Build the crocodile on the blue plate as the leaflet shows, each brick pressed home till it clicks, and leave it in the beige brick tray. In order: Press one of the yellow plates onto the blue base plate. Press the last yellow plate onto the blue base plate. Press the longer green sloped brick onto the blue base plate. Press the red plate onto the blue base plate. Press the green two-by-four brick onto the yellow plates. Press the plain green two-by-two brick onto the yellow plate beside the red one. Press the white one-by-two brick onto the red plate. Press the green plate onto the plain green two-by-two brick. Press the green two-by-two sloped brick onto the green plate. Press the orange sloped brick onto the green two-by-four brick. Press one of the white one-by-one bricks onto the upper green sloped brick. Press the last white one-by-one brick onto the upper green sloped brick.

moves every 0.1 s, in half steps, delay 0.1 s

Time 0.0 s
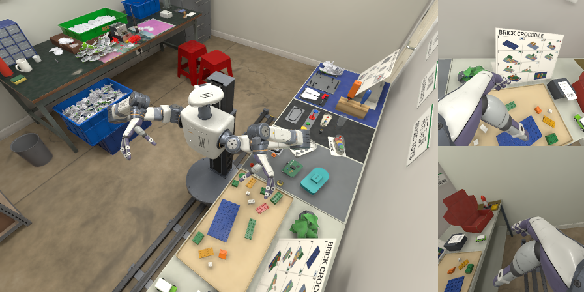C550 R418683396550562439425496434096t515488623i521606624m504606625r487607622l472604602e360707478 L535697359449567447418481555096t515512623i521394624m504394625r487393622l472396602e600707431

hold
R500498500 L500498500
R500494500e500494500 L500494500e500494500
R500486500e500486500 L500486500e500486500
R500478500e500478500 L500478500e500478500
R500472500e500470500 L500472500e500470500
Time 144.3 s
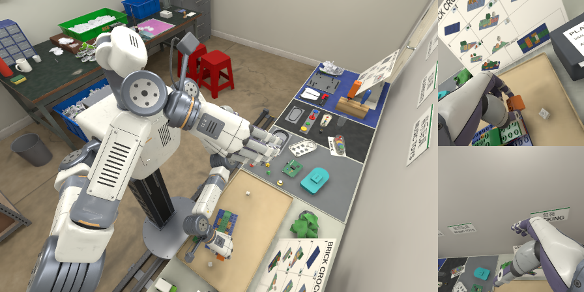C550 R519583329560562550566496425096t515488623i521606624m504606625r487607622l472604602e437607269 L503745309500600500407500536015t515475624i516434625m507456567r490460559l479461554e506704398

L501482518502542500500m500500497r500499498
L501494516500544500500
L501498516500544502500m500499498r499499499l500499499
L501500518500544502500
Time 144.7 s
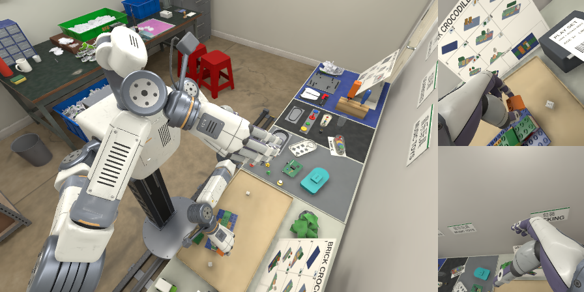C550 R519583329560562550566496425096t515488623i521606624m504606625r487607622l472604602e437607269 L503740312501600500419500559015t515475624i516434625m507456564r490459557l479460552e513702404

L501500518500542500500
L501500518500542500500r500499499l500499499
L501500518500544500500
L503500519500544502500
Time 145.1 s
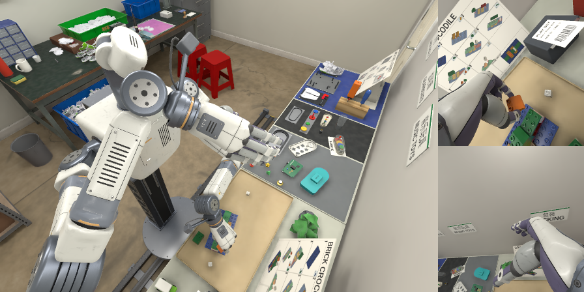C550 R519583329560562550566496425096t515488623i521606624m504606625r487607622l472604602e437607269 L503740316501600500439500579016t515475624i515434625m507455563r490458557l478459551e520700412

L501500518500544502500
L503500517500542500500
L501500518500544500500
L501502518500544500500
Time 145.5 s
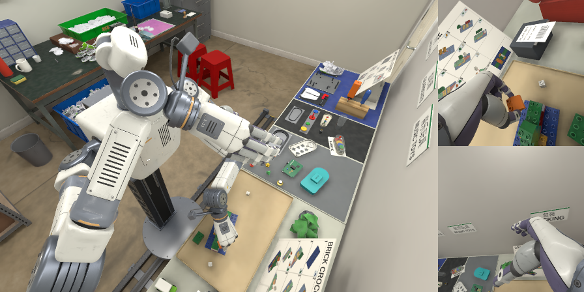C550 R519583329560562550566496425096t515488623i521606624m504606625r487607622l472604602e437607269 L504739319501600500464500593016t515475624i515434625m507455563r490458556l478458551e526696419

L503500519500544502500
L503500517500542502500
L503500517500542500500
L501500518500542500500
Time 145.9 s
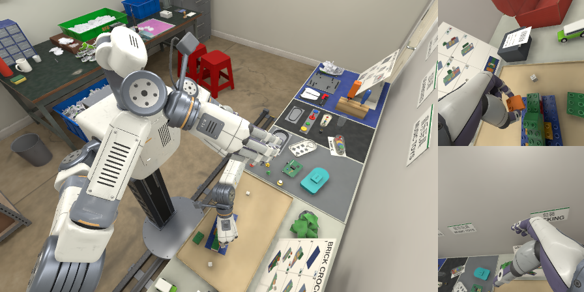C550 R519583329560562550566496425096t515488623i521606624m504606625r487607622l472604602e437607269 L504740322500600500492500600016t515475624i515434625m507455563r490458556l478458551e531690425

L501500518500544500500
L501500518500544502500
L501500518500544502500
L503500519500544500500
